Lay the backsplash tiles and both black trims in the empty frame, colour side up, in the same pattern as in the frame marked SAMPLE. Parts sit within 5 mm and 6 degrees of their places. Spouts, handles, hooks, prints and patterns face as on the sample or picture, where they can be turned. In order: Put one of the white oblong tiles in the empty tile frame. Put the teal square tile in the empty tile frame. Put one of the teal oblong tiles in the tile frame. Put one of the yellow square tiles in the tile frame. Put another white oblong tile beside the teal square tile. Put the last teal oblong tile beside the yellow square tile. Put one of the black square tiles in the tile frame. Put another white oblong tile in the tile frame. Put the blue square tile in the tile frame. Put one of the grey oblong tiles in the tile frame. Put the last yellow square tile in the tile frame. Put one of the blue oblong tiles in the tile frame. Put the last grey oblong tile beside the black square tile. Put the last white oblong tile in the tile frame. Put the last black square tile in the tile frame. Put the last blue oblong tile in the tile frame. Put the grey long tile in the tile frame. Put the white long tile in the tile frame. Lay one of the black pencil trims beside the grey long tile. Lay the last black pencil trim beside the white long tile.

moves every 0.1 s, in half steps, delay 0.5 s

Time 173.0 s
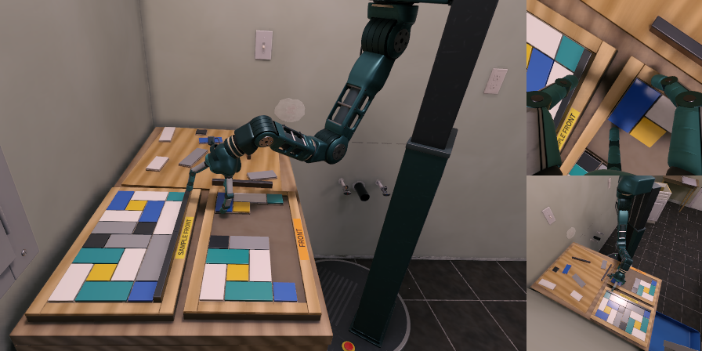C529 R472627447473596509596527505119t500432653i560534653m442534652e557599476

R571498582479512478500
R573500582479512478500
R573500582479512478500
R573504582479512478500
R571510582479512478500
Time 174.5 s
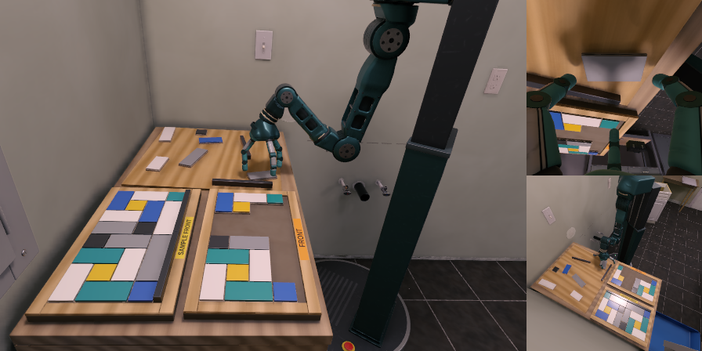C529 R510626488509596474597486481125t500429653i561535653m439535653e575607498

R500528500
R500522500
R500514500t500504500i498499500m502499500
R498506501t500510500i494496500m507496500
Rt500513500i490494500m510494500
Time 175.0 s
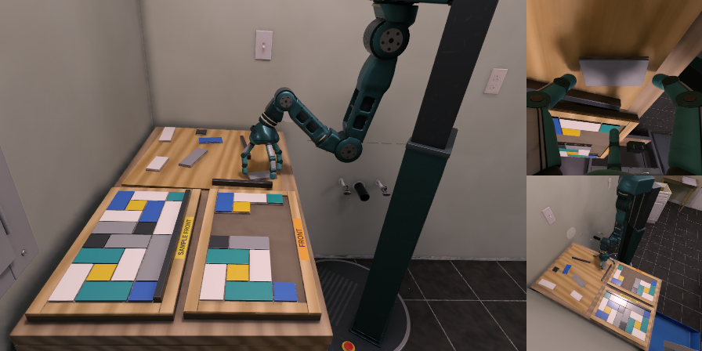C529 R510629488509596474597486481125t500429653i561535653m439535653e577607498

R499504504t500510500i490494500m510494500
R499504504t500494500i499500500m504498500
Rt500495500i498499501
Rt500499500i493496501m504498500
Rt500506500i489494501m509495500
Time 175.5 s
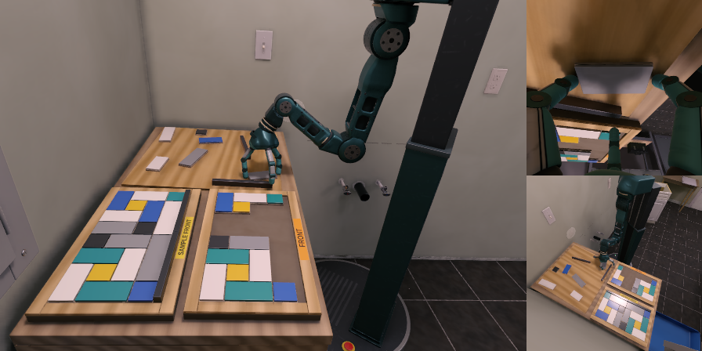C529 R510633488509596474597486480116t500435653i559534652m443533652e579607498

Rt500509500i487492500m511494500
R498502499t500510500i486492500m509495499
R501496498t500511500i486492500m507496499
R501488498
R500474500t500509500i488493500m501500500
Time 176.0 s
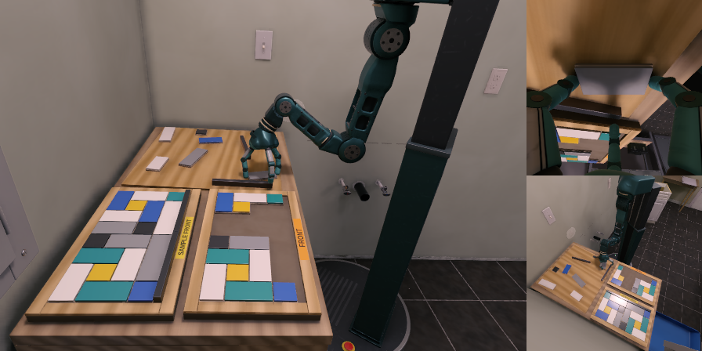C529 R510633489508596474597486480108t500434653i556532652m451528652e579607498

R499464498t500507500i490494500m497502500
R494460478500502500500t500506500i492495500m495503501
R488460451500504500500t500505500i493496500m495503501
R482464421500508500500t500505500i494497500m496503500
R478472401500510500500t500504500i495497500m497502500
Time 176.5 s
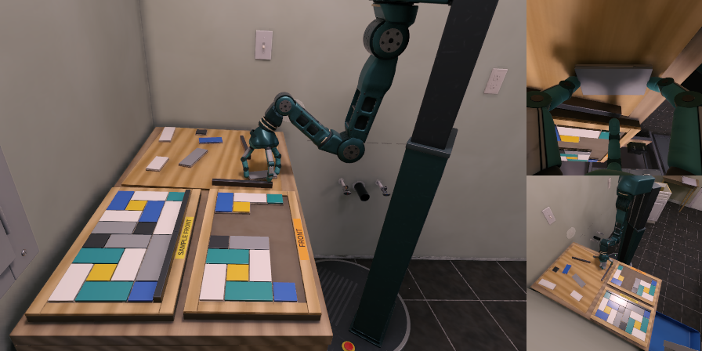C529 R510632489509596474597486480097t500436652i554531652m462522652e579607498

R476482390500510500500t500505500i494496500
R474490389500512500500t500507501i491495500m502499500
R474496389500512500500t500509501i490494500m504498500
R475498387498512499500t500510501i489493500m505497500
R475498387498510499500t500509500
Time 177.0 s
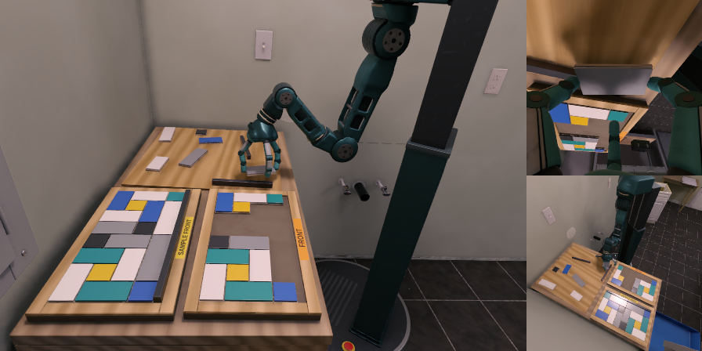C529 R507622477507596474596486476102t500435652i554531652m457525652e572606496

R475498387499512502500t500508500i490494500m501500500
R474500389499512502500t500506500i492495500m498501500
R476502390500512500500t500505500i493496500m496502500
R476506390500510500500i494496500m496502500
R476512392499510502500t500504500i495497500m496502500
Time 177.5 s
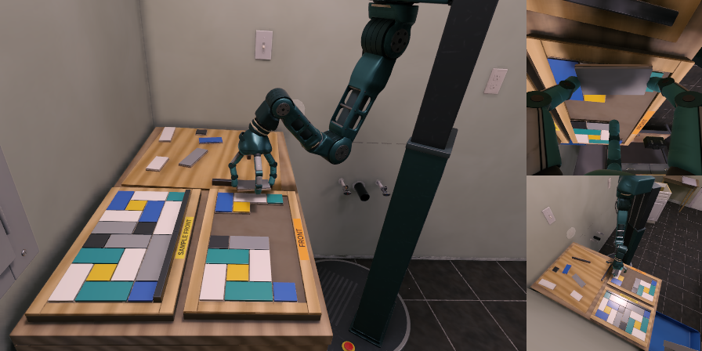C529 R501621448505596473593486467099t500436652i554531652m459523652e562602484

R480516414499510502500i495496500
R487516441t500506501i493495501m501500500
R493510471498504499500t500508501i491494501m504498500
R498504491t500510501i489493501m506497500
Rt500510500i488492500
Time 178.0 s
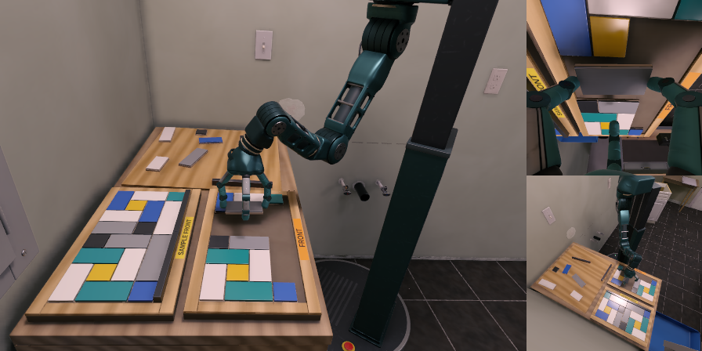C529 R496621422503596473590486459101t500435652i554531652m457525652e554595468

Ri489493500
Rt500508500i490493500m499500500
Rt500506500i492494500m497502500
R502504501t500505500i494496500m495503500
R504510501499498502500t500504500i495496500
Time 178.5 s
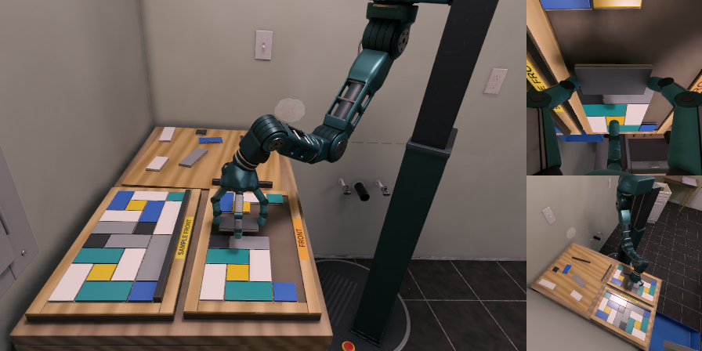C529 R493625408501596472588486454099t500436653i554531653m459524652e552589460

R504516501i495496500m497502500
R502518501t500506501i492495500m501500500
R501518498t500509501i490493500m504498500
R501514496t500510501i489493500m505497500
R501508496t500505500i495496500m502499500
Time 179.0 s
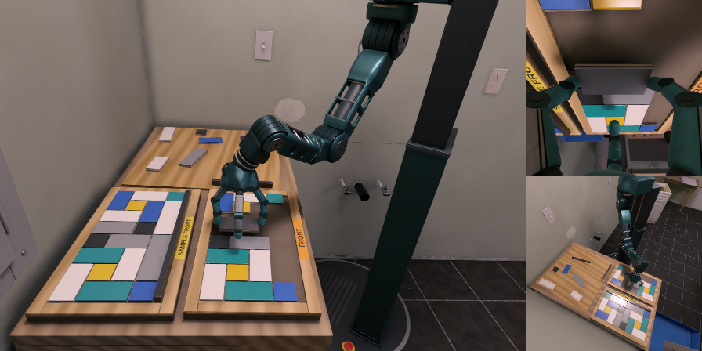C529 R493625408501596472588486454101t500436652i554531652m457525652e552590460

Rt500499500i501500500m497502500
R500502500t500498500m495503500
Rt500498500i501501500m495503500
Rt500498499i502501500m496502500
Rt500497499i503501500m497502500
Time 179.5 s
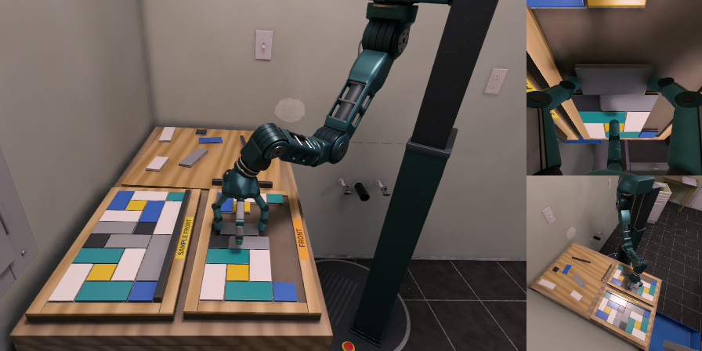C529 R493630408501596472588486455099t500436653i554531652m459523652e553591461

Rt500494500i507504500m489506500
Rt500498500i507504500m487507500
Ri507504500
Rt500502501i505503500
Rt500502501i504503500
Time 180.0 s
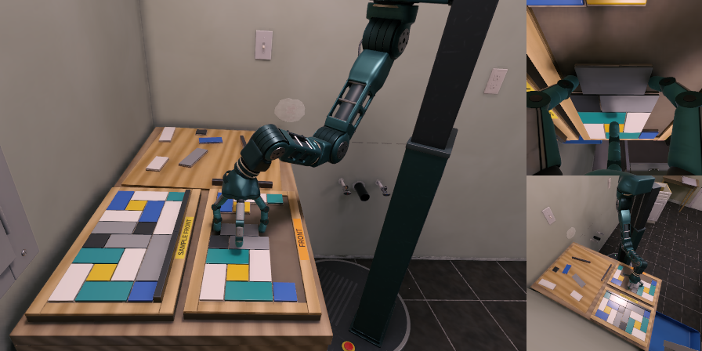C529 R493630408501596472588486455107t500433652i556532652m454526652e553591461

hold
R500500500t500501500
R501500498
R501498498
Ri500500499
Ri498499500
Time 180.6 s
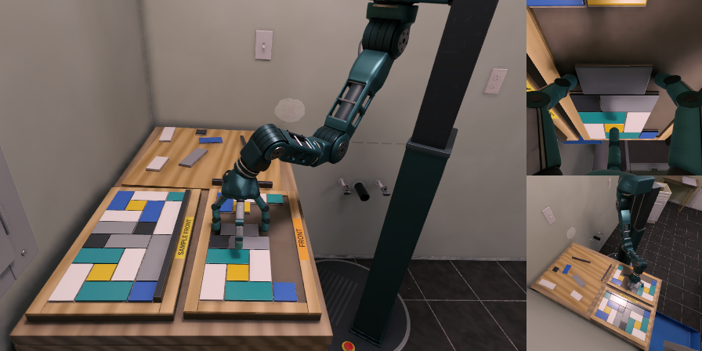C529 R493630408501596472588486455124t500432653i565537653m441534653e553591461

R500500500500500500500i496498500
Ri495497500
R500496500500500506500i495497500
R499490498500500516500
R495488496499500518500
R488492497
R480498499
R475500501
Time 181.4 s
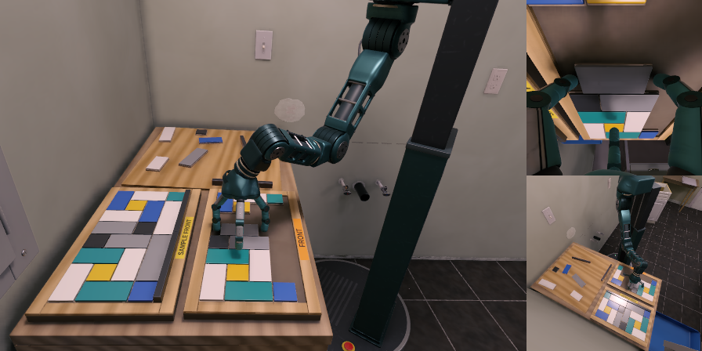C529 R493630408501596472588486455121t500432653i561535652m441534653e553591461

R477502500
R484502500
R490502499
hold
hold
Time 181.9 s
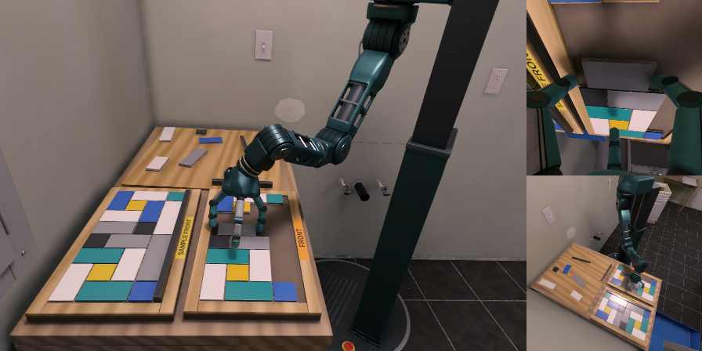C529 R490628407492596472589494455120t500432653i559534652m441534653e555592461

hold
hold
hold
R500500500
hold
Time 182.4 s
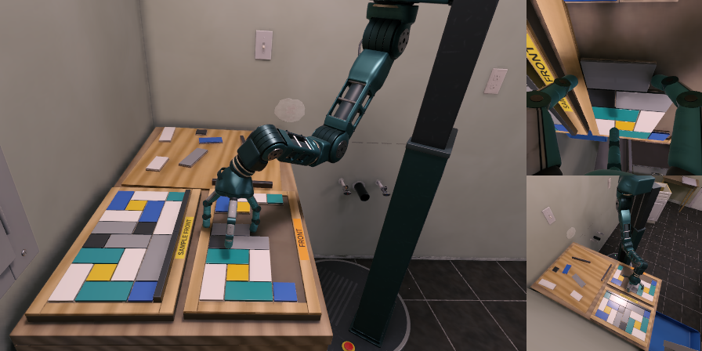C529 R487628407492596472589494455120t500432653i560534652m441534653e552590460

R500498500
R502490501
R506482502
R506470500
R504462501t500497500i502501500m498501500
R495468511494508498500
R485480525486516496500t500498500m498501500
R475488537479524494500
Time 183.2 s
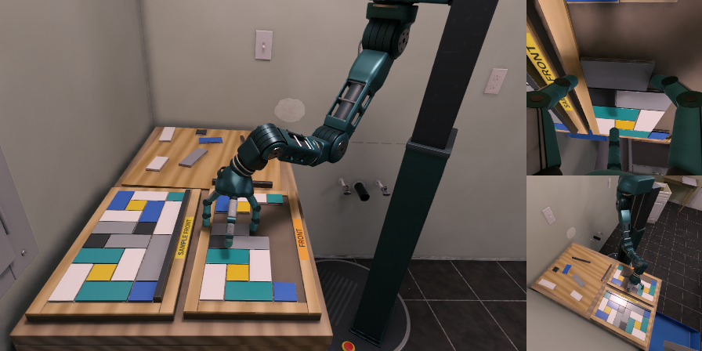C529 R487627407492596472589494455120t500432653i559534652m441534653e552590460

R469488543475526493500
R468488547473530493500
R469490545473530493500
R469490543473530493500
R469490543475530493500
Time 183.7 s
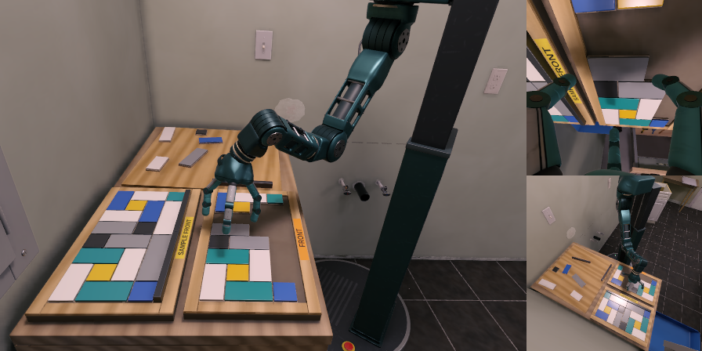C529 R486620410491594467585490449124t500429653i561535652m440535653e551590461

R469490543475532493500
R471490544475532493500
R469490543475532493500
R469490543477530494500
R470490542477532492500
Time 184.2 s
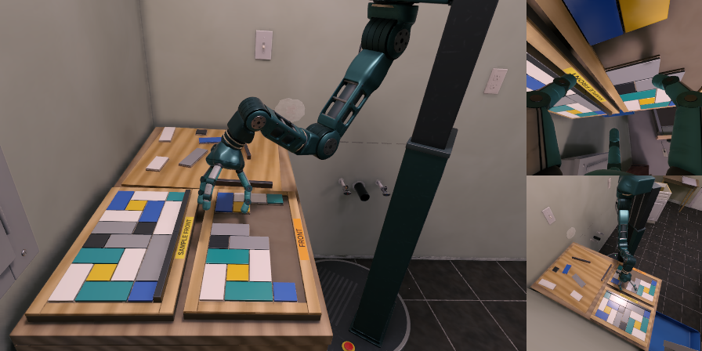C529 R478617420487585450570472434124t500429653i561535652m439535653e548592470

R472490542477532492500
R472490542475532493500
R472490542475532493500
R470490542477532492500
R470490540477532492500
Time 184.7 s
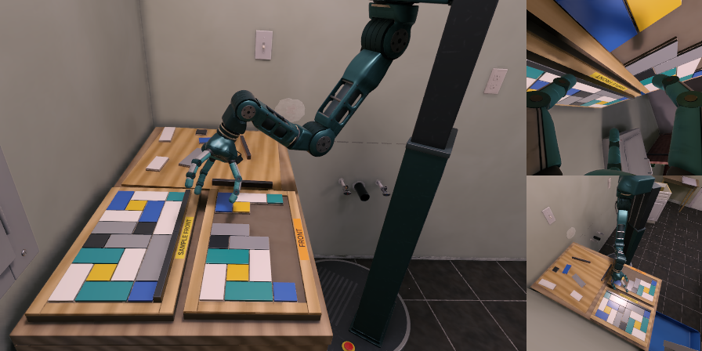C529 R469614431475573436546451426124t500429653i561535652m439535653e546594478

R470490540477532492500
R472490540477532492500
R472490540477532492500
R472490540478534490500
R472490540478534490500
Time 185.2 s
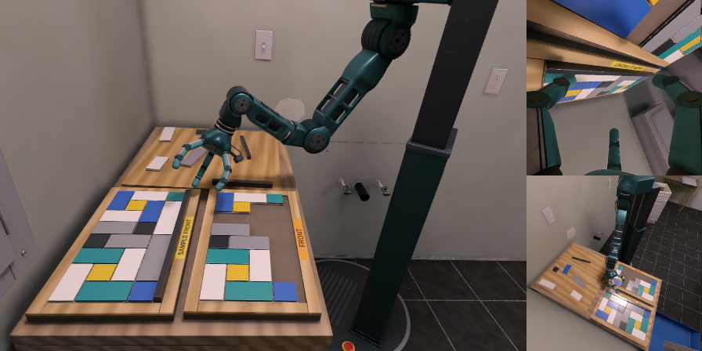C529 R462611441462562432523435428124t500429653i561535652m439535653e544594484

R470490540480532490500
R471490538479532492500
R471488538477532492500
R473490538478534490500
R473490538478534490500
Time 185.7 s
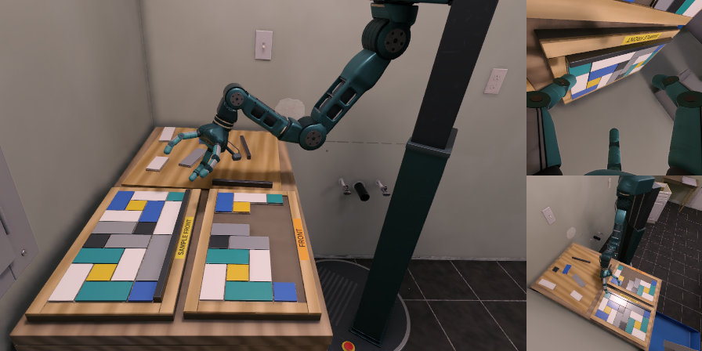C529 R453608452445552434494419441124t500429653i561535652m439535653e543594489

R473490538480532490500
R471488538480532490500
R471488538478532490500
R473488536478532488500
R473488538480534488500
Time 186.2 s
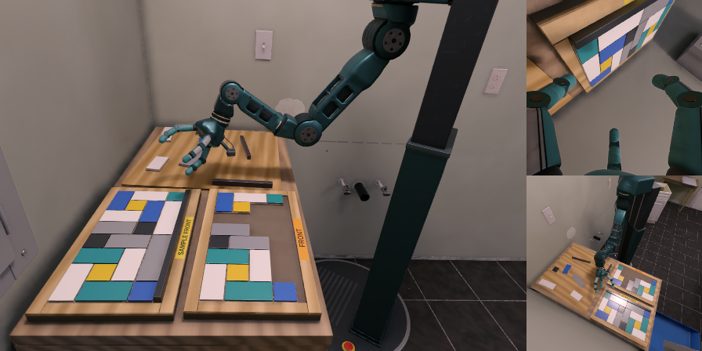C529 R445606462431545443473411463124t500429653i561535652m439535653e540592493

R472488536480534488500
R472490536478532490500
R471488538478532490500
R473490538478532488500
R472488536478532488500
